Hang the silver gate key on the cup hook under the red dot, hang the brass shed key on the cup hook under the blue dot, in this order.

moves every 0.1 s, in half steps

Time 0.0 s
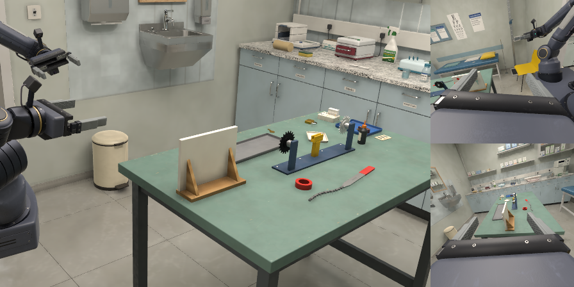C521 R427586518563507577576512436110e333542508 L378588630562507422423527442110e299542625

R500500497 L500500497
B500501499
B500504496
L500498500 B501509491
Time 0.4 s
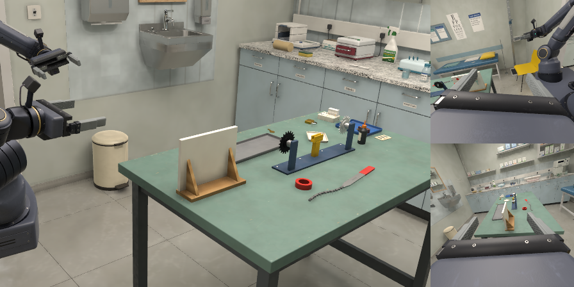C521 R426586518564507576576512436110e332542508 L379588630561507421423527442110e299542626

B501514486
B502519482
B502523478
B503527473
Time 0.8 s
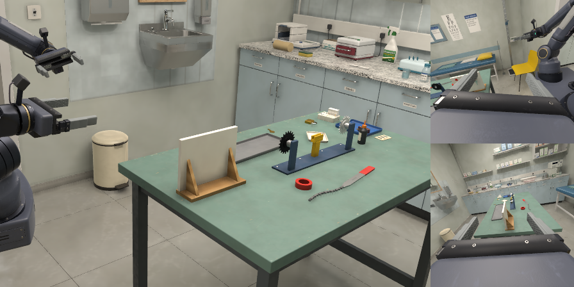C521 R421586520568507573572512431110e327542515 L380588635557507418420527447110e300542634

B503532469
B504537464
B505540461
B506544456
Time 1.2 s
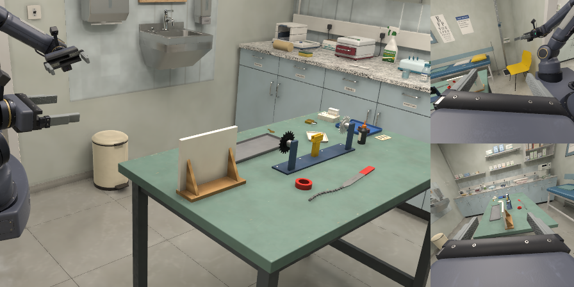C521 R411586525576507565564512424110e318542529 L382588644548507412415527456110e303542650

B506547453
B506553448
B507555446
B508559442
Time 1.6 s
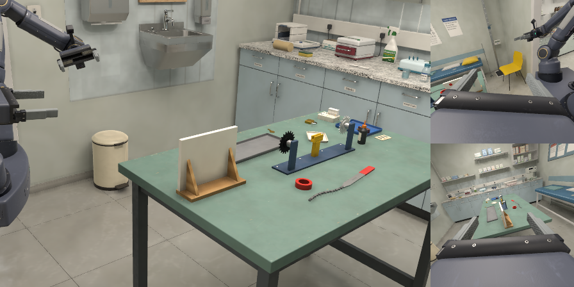C521 R398586533585507553552512415110e307542551 L388588655534507406409527469110e311542673

B508560441
B508564437
B509567434
B510570431
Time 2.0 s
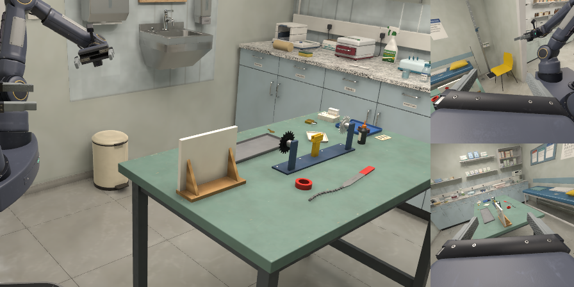C521 R387586543592507539538512408110e299542579 L396588665518507402405527484110e324542698

B510572429
B510571430
B511574427
B512577424
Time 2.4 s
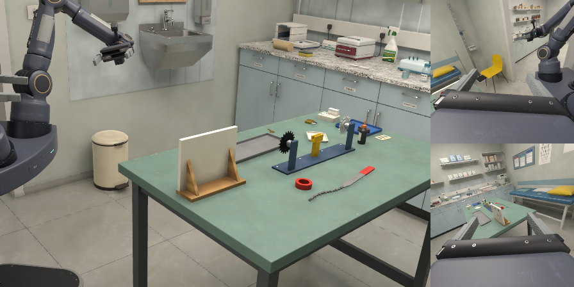C521 R372586562598507516515512402110e295542613 L410588679495507400404527507110e345542725

B511577424
B511578423
R501500499 B512577423
B512576425
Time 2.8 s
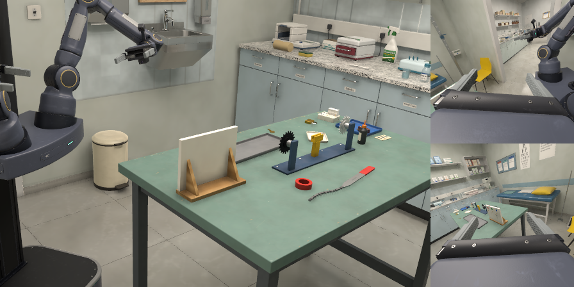C521 R364586581600507496495512401110e300542650 L424588688475507403407527526110e373542747

B511576425
B511576425
B511576424
B511575426
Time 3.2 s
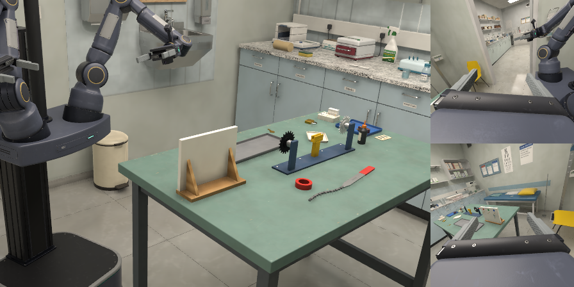C521 R360586605596507471471512405110e312542684 L444588694452507413417527548110e405542763

B510573429
B510572430
B510572429
B510568433
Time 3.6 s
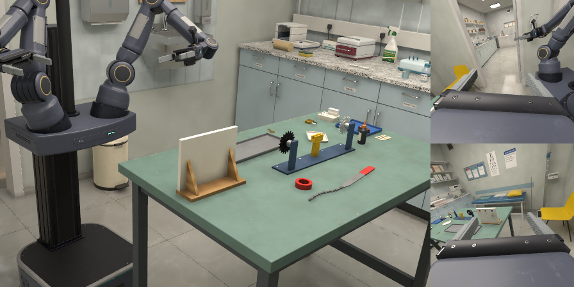C521 R361586626588507453452512413110e330542713 L461588695435507424428527564110e437542771

B510567434
B509563437
B508561439
B507558443
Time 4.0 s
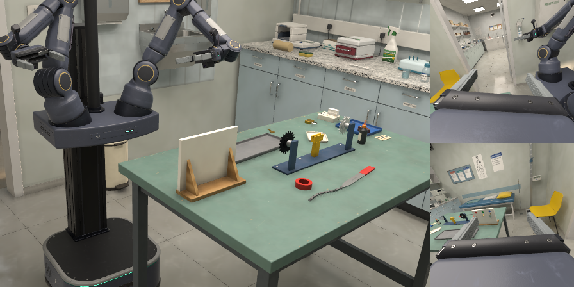C521 R365586643578507437437512423110e351542735 L476588693422507437441527576110e467542772

B507556446
B507550451
B506548452
R499500499 B505543457
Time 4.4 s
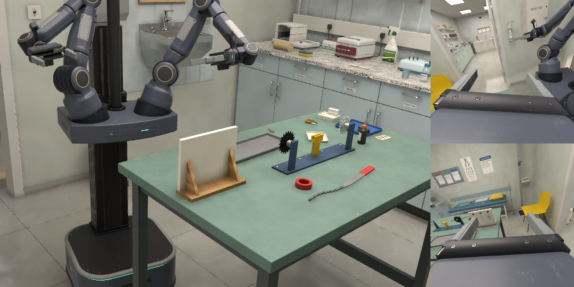C521 R371586656568507427427512433110e371542750 L488588690414507449452527584110e491542769

B504539462
B504535465
B503530470
B503527473
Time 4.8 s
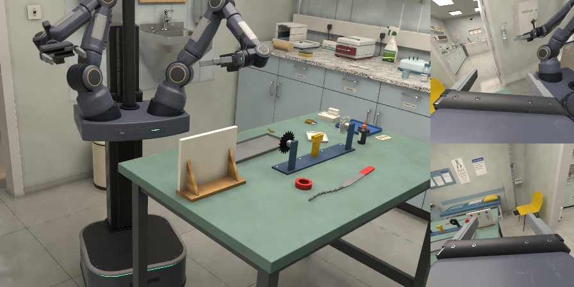C521 R375586665560507421420512441110e385542758 L495588687410507458461527588110e507542765

B502522478
B502519482
B501514487
B501509492
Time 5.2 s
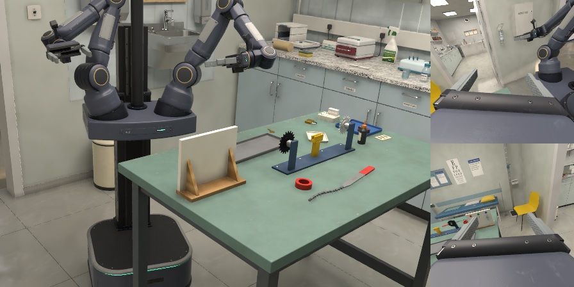C521 R378586669557507418418512444110e394542762 L499588685408507462465527590110e516542762

hold
hold
hold
hold
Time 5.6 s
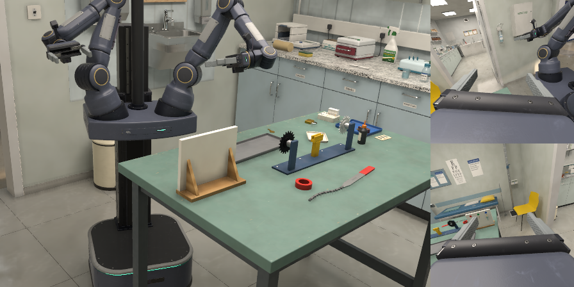C521 R378586669556507418418512445110e394542763 L499588685408507462465527590110e517542762

hold
L501508466507490496460
L502518432516482493460
L504522414519476493460
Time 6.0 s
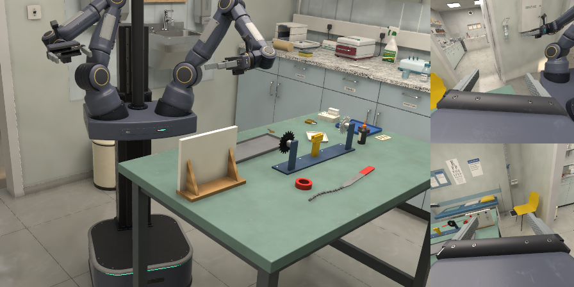C521 R378586669556507418418512445110e395542763 L499590676411512456459522589096e518543761

L505522404520472492460
L504520400521470493460
L503520398520468495460
L501520397520464498462
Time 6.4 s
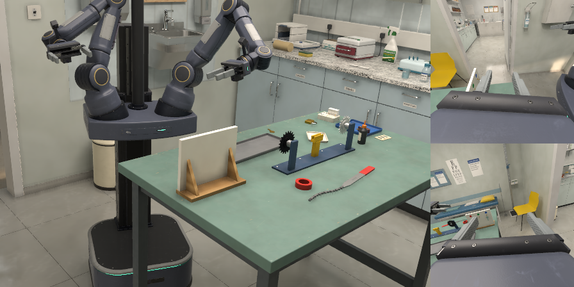C521 R378586669556507418418512445110e395542763 L500595658421522443444513582045e522545756

L501516400518464499500
L500514404518464502500
L498514405517464503500
L495512408517464503500
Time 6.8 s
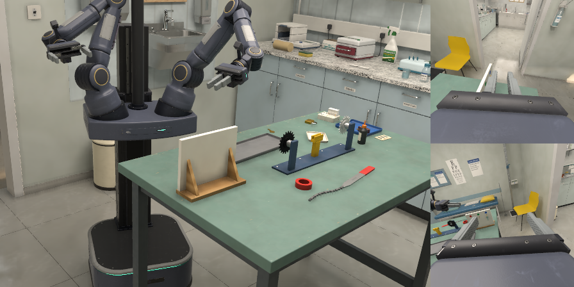C521 R378586669556507418418512445110e395542763 L500599635439531427424501564022e524547748

L491512412515462505500
L487512419514462506500
L486512425514462506500
L486512430513464507500
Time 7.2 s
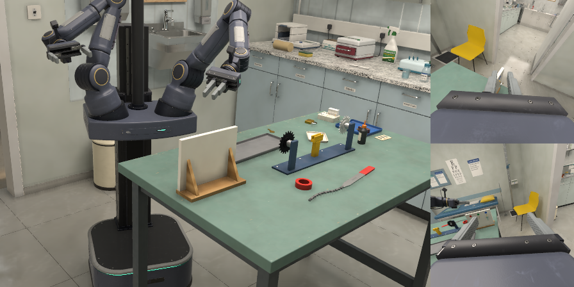C521 R378586669556507418418512445110e395542763 L497602618458537417410491542022e523548739

L483512436511464506500
L480512441510462507500
L477512447508462506500
L476514454507460507500
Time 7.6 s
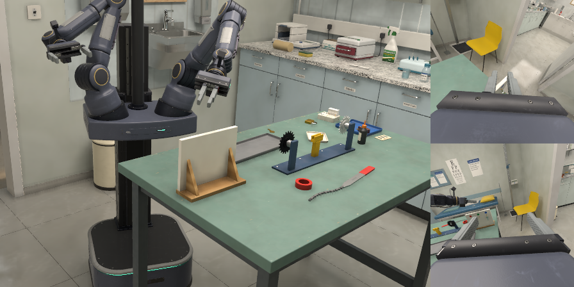C521 R378586669556507418418512445110e395542763 L494605606478542412403484517022e518548729

L476512460506460506500
L475514468504460504500e457498455
L474514475503462503500e464502457
L474516484501462504500e470508457
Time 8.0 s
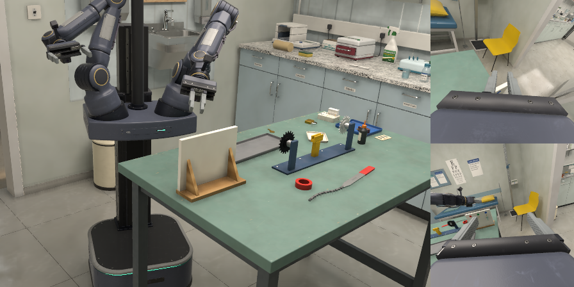C521 R378586669556507418418512445110e395542763 L488608599502544410403480488022e510548720

L472518491500460503500e469510455
L472518499497462500500e464510457
L470520506496462498500
L471524516493462496500
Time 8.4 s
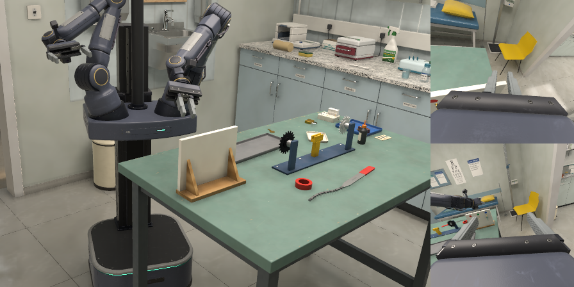C521 R378586669556507418418512445110e395542763 L483613599526542413410480463022e502550711

L473528523492462491500
L472534532492464488500
L471546539492466486500
L472566543495472480500
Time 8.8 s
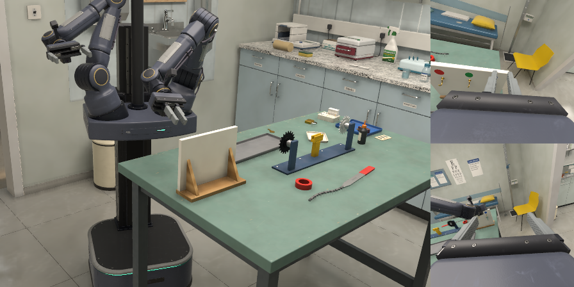C521 R378586669556507418418512445110e395542763 L477621606551534421420484442022e491554701

L478584540499478479500
L486592535505484482500
L494586525509490486500
L501566516510496490500
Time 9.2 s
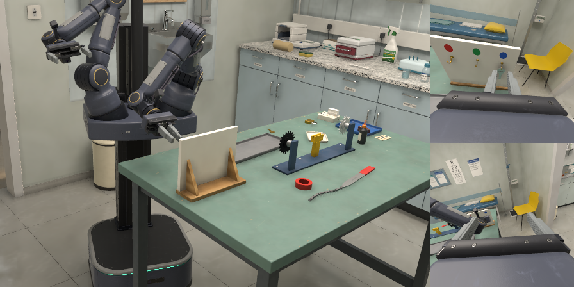C521 R378586669556507418418512445110e395542763 L474640612562530427425496434022e480564690

L501546510509500495500
L501524507
L501514504
L501506501
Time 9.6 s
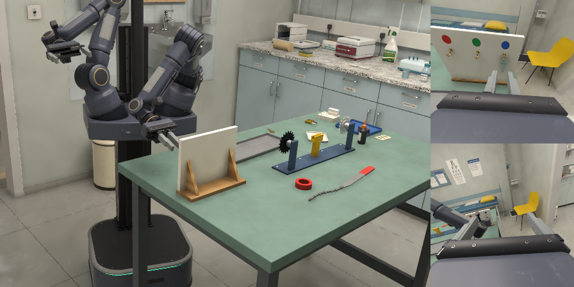C521 R378586669556507418418512445110e395542763 L474645613562531428424499435022e478568687

L501502501501498499500
hold
L500498503500500500500
hold
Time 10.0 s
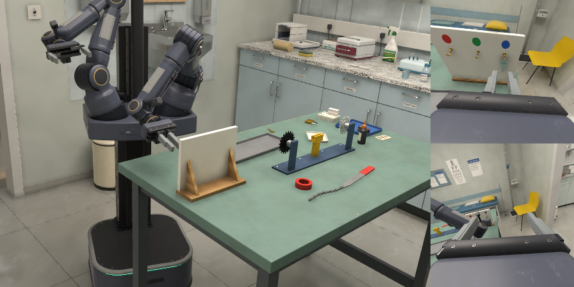C521 R378586669556507418418512445110e395542763 L474645613563531428425500434022e478568686

hold
hold
L500498503
L501498504
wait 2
L500498503
hold
L501498501
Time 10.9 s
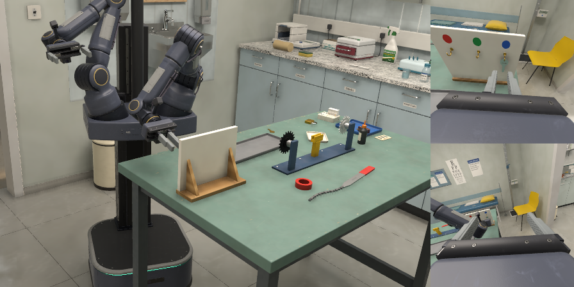C521 R378586669556507418418512445110e395542763 L474645613563531428425500434022e478568687

L507508493497500497500
L515518481494500494500
L521526472490502493500
L522526471490502493500
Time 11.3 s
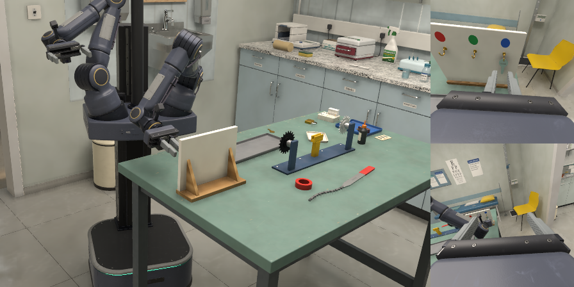C521 R378586669556507418418512445110e395542763 L477648609563526427424500435022e477572684

L523524472492500494500
L523516472496500496500
L522508477
L519504482
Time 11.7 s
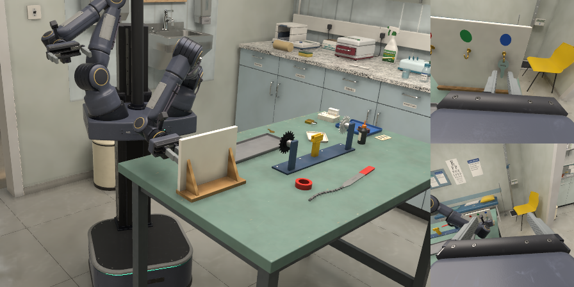C521 R378586669556507418418512445110e395542763 L482652602564521426424500434022e477578681

L513504488
L509502492
L504500496
hold
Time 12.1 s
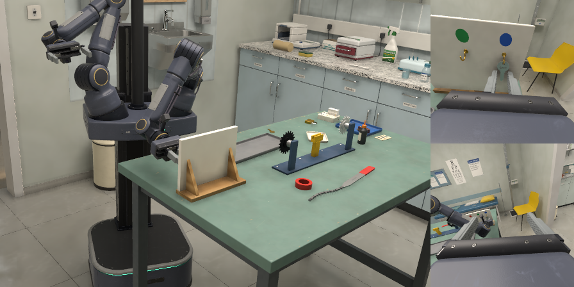C521 R378586669556507418418512445110e395542763 L484653600564521426424500435022e478579680

hold
L500498503500500500478
hold
hold
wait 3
